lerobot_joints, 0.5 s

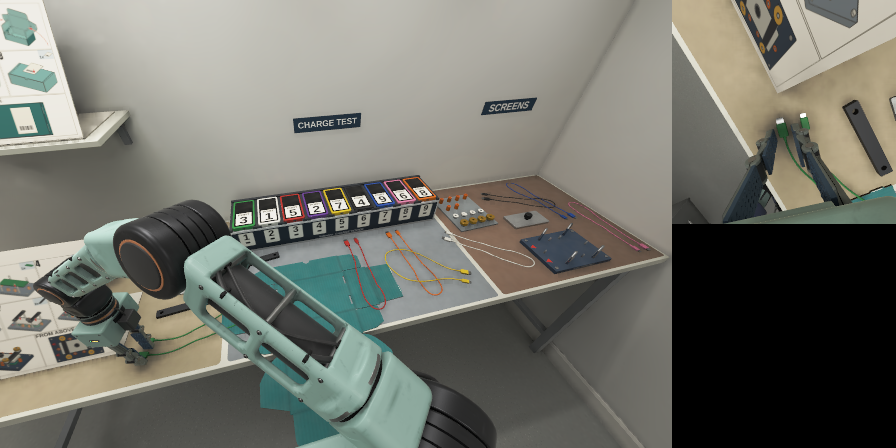R joints -45 61 16 66 -17 55 -16, 409 508 24, 0 1 -100, 98 -20 0, 28. Torso joints 374. Base. Camera 2 114 699, 73 -19 -65, -25 -97 0
{"j1.pos": -44.5, "j2.pos": 60.8, "j3.pos": 16.2, "j4.pos": 65.8, "j5.pos": -16.9, "j6.pos": 55.2, "j7.pos": -16.3, "grip.pos": 20, "t1.pos": 374.0, "forward.pos": 0.0, "left.pos": 0.0, "turn_left.pos": 0.0}

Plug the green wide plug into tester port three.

{"j1.pos": -44.6, "j2.pos": 61.3, "j3.pos": 16.2, "j4.pos": 65.4, "j5.pos": -17.0, "j6.pos": 55.2, "j7.pos": -16.3, "grip.pos": 20, "t1.pos": 373.9, "forward.pos": 0.0, "left.pos": 0.0, "turn_left.pos": 0.0}
